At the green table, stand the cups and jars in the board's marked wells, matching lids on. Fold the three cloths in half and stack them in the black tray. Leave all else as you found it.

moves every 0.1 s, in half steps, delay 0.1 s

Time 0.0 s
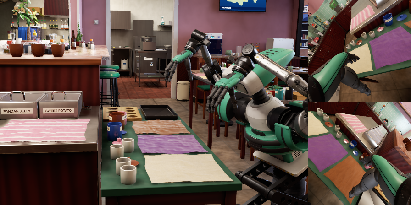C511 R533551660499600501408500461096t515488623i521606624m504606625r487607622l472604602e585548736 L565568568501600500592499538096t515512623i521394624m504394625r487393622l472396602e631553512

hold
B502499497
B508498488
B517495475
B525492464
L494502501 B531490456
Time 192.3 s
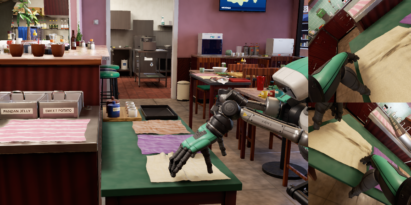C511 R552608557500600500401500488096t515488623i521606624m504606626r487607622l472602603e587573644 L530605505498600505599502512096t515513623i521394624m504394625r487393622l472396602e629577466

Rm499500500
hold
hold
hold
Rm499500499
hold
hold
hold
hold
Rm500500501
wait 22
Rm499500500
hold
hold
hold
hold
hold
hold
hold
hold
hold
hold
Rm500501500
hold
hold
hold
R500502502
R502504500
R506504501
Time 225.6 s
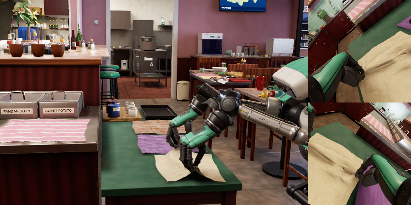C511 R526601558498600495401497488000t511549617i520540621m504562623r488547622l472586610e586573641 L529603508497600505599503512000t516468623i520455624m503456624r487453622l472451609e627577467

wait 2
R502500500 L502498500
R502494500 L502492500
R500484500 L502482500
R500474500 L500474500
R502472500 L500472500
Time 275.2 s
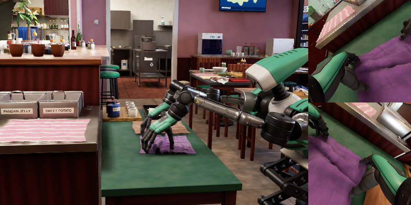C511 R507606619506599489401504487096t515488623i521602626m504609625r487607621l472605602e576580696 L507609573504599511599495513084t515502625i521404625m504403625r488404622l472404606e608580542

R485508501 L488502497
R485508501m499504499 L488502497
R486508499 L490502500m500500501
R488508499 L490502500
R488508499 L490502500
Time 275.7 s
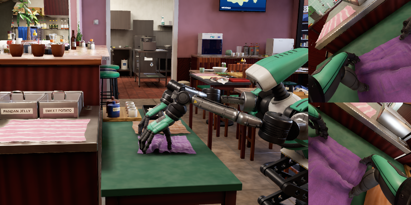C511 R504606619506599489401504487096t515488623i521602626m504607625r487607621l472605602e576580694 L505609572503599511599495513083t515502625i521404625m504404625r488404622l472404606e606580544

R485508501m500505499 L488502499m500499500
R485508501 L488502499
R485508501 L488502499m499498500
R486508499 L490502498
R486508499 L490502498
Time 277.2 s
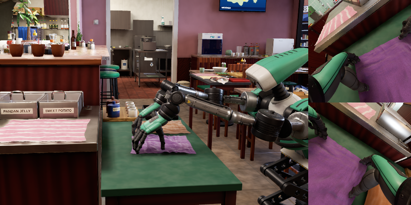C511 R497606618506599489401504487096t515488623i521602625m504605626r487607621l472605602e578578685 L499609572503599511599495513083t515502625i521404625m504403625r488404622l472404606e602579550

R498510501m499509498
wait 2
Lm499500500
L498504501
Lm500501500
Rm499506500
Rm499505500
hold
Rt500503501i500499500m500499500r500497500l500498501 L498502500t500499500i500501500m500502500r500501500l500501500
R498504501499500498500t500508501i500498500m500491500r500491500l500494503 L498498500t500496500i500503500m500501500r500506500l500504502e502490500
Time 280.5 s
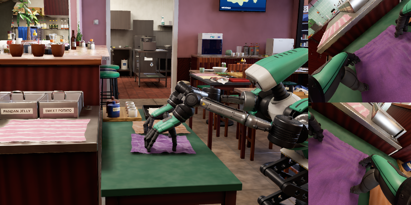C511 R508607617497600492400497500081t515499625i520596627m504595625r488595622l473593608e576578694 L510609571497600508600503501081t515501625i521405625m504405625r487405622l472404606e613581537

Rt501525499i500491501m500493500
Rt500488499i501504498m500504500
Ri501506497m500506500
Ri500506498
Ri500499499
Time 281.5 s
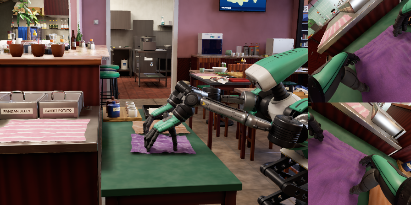C511 R508606617497600492400497500087t515495625i521598625m504598625r487598622l472598606e576578694 L510608571497600508600503501087t515505625i521402625m504402625r487402622l473403606e613581537

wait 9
R502510500t500504500i500495500m500495500r500495500l500496502 L501506502t500496500i500506500m500505500r500504500l500505502
R502520500 L501514502
R500518500m500495500r500495500l500496502 L500514500t500496500i500506500m500505500l500505502
Rt500503500i500496500m500495501r500495500l500496502 Lt500496500i500506500m500505500r500504500l499506501
Rt499504500i500496500r500495500l501496502 Li500506500m500505500l499504500
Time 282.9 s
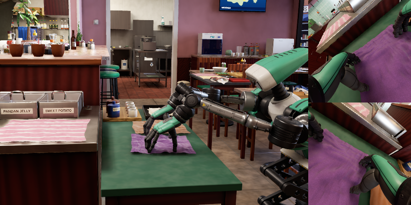C511 R508608617497600492400497500081t516498625i521593626m504595625r488593622l472594607e576579694 L510609572497600508600503501080t515502624i521408625m504407625r487406622l473410609e613582537

Ri500496500r500495500l501496501 Lt500495500i500506500m500505500r500504500l500503500
Rt499504500i500496500m500495500r500495500l500494501 Li500506500m500505500r500504500l500499499
Rt500504500i500496500r500495500l500497500 Lt500494500i500506500m500505500r500504500l499497498
Rt500505500i500495500r500495500l499500499 Lt500493500i500506500m500505500r500504500l499497498
Ri500495500m499500500r500495500 Li500505500m500505500r500504500l499492498
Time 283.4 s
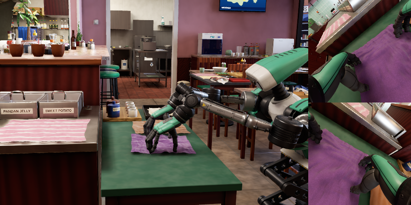C511 R508608617496600492400496500076t515500624i521587625m504595625r488586621l473583611e576579694 L510610572498600508600502501071t515502624i521417625m504414625r488412622l474418611e613582537

Rt500506500i500495500r500495500l499503498 Lt500497500i500505500m500505500r500504500
Rt500506500i500495500r500495500l499503498 Li500505500m500505500r500505500
Rt500506500i500495500m500499500r500495500l499504498 Li500505500m500505500r500505500
Rt500507500i500495500r500495500l499508498 Li500505500m500505500r500505500
Ri500495500r500495500 Li500505500m500505500r500505500
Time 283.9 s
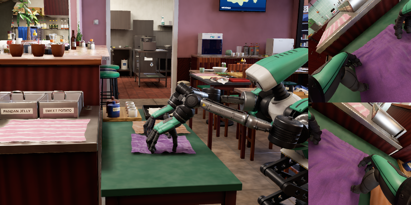C511 R509608617497600492400497500070t515503624i521580625m504596625r488578622l473582611e576579694 L510610572497600508600502501062t515500624i521425625m504420625r488418622l472410609e613582537

Rt500507501i500495500r500495500 Li500505500m500505500r500505500
Rt500507501i500495500r500495500 Li500505500m500505500r500506500
Ri500495500r500495500 Li500505500m500505500r500506500
Rt500505500i500495500r500495500 Li500505500m500505500r500506500
Rt500500499i500494500r500495500 Li500505500m500506500r500506500
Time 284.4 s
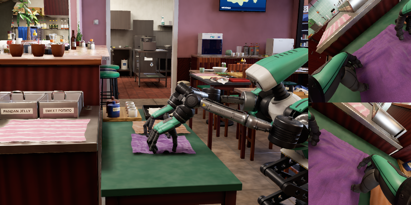C511 R509608617497600492400497500064t515505625i521572626m504596625r488571622l472590609e576579694 L510610572497600508600503500056t515500624i521432625m504425626r488426622l472410609e613582537

Ri500494500r500495500 Li500505500r500506500
Ri500494500r500495500 Li500505500m500506499r500506500
Rt500501501i500494500r500495500 Li500505500m500501499r500506500
R500506500i500494500r500495500 Li500505500r500506500
Ri500493500r500495500 Li500505500r500506499
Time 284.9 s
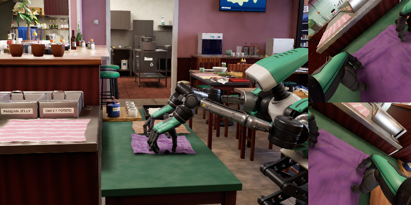C511 R508608617497600492400497500061t515504624i521564626m504595624r488563622l472590609e576579694 L510609572497600508600503500049t515499624i521440625m504430625r488435622l472410609e613582537

Ri500494500r500495500 Li500505500r500506499
Ri500493500r500495500 L500504500i500505500r500506500
Ri500493500r500495500 Li500506500
Ri500492499r500495500 Li500506499r500505500
Ri500490498r500495500 Li500506499r500506500
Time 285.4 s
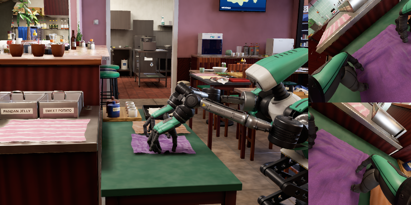C511 R508607617497600492400497500056t515504625i521556627m504595625r488556622l472590609e576579694 L510610572497600508600503501045t515498624i521447626m504429625r488444622l472410609e613582537

Rt500508500m500497501r500513500 Lt500489501i499504498m500501500r500499500
Rt501523498i499488495m500492500r500514500l500499500 Lt501474499i499509496m500505499l500501500
Rt502537494i498485492m500487500r500512500 Lt502460495i498514493m500509498
Rt502539491i498484491m500484499r500501500l500498501 Lt503459492i498515492m500510497r499500500l500502501
Rt502531490i499491494m500482498r500492500l500497501 Lt503469490i498512494m500513497r500507500l500502501
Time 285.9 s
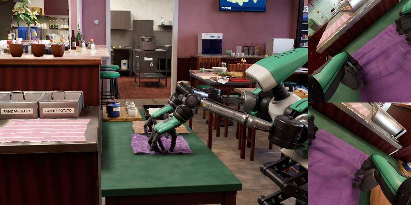C511 R509607617497600492400497500028t516521624i520538621m504591625r488565622l472589609e576579694 L511609572498600508600502501018t516479624i520459621m504433624r488445622l472411609e613582537

Rm500483498r500491500 Lt502477491m500512498r500508500
Rt503526491m500486499r500492500l501499500 Lm500509499l501501500
Rt505524491m500492500r500494498 Lt504478491i498512493m500507499l501499500
Rt505523491i498486492m500495500r500493497 Lt505477491m500506499
Rt505524490m500495499r501493497 Lm500506499
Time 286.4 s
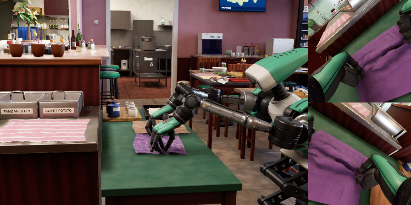C511 R508608617497600492400497500009t513533622i520543623m504572623r487559623l473587610e576579694 L510610572497600508600503501000t513466621i520460622m504448622r488453622l472414610e613582537

Rl500499500 Lt506477490
Rt506524490m500496500r500499500 Lt506477490m501506499
Rm500497500 Lm501506498
Rm500497500 Lt506476490
Rr500499500 Lt506476489m500506497
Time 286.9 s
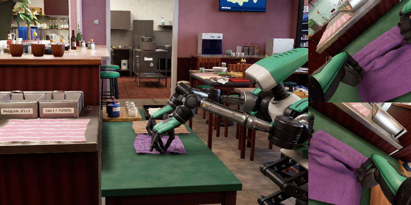C511 R508608617497600492400497500004t511537621i521544623m504568623r488553620l472586610e576579694 L510610572497600508600503500000t512463621i520459622m504451623r488453622l472412609e613582537

hold
R502500500m500497499 L500496500
R500494500 L500490500
R500488500r500499500 L500486500
R500482500 L500484500
R502482500 L502484500
R500484500t508520491 L502484500
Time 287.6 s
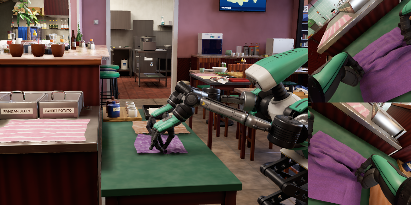C511 R508606617497600492400497500001t510539620i521544623m504565622r488551620l472586610e576578694 L510608572497600508600503500000t512463621i520458622m504451623r488453622l472412609e613581537

R500486500m500499500r500499500 L500484500
R500484500 L500484500
R502480500t509514494 L502480500
R502476500500498500500t507506497i499492495r500499500e502482499 L504476501
R502472500m500499500 L504472501500498500500e501482502
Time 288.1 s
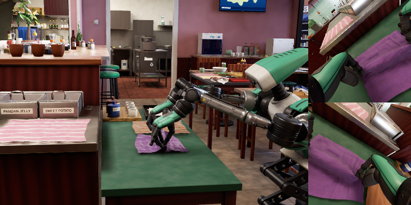C511 R508602617498600492400497500000t511551615i520537620m504565622r488550620l472586610e577577693 L510604572497600508600503501000t512463621i520458622m504451623r488453622l472412609e612580538

R501472502t507507497 L504472501
R504472501r500499500 L504470501
R504474501500498500500m500499500 L504474501
R502472500 L504474499500498500500
R501472502500498500500r500499500 L504472499
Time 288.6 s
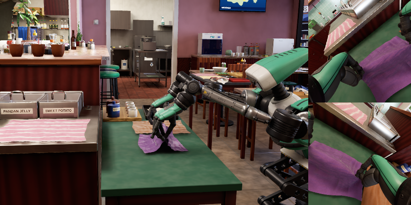C511 R509595617498600492400497498000t511550616i520536619m504564622r488549620l472586610e578572692 L511597572497600508600503501000t512463621i520458622m504451623r488453622l472412609e612576539

R504470501m500499500 L504470499
R502470500500498500500 L504472501500498500500
R502472500r500499500 L506472501
R501474502500498500500 L504472501
R503472503 L504472501500498500500
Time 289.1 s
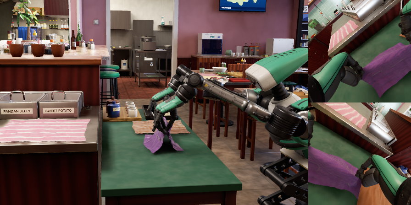C511 R509588617498600492400498497000t511550616i520536619m504564623r488548620l473586610e579569691 L512590572497600508600503503000t512463621i520459622m504451623r488453622l472412609e611574540

R503470503r500499500 L504472501
R502472500500498500500 L506472501
R502472500 L506472499
R502472500r500499500 L504472499500498500500
R501472502 L504470501
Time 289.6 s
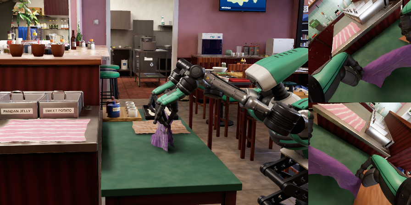C511 R510581618498600492400498496000t511550616i520536619m504564623r488547620l473586610e580566689 L513583572497600508600503504000t512463621i520459622m504451623r488453622l472412609e611571541

R501472502500498500500 L504470501
R504472501r500499500 L504472501500498500500
R504480501 L504482499
Rr500499500
Rr500499500
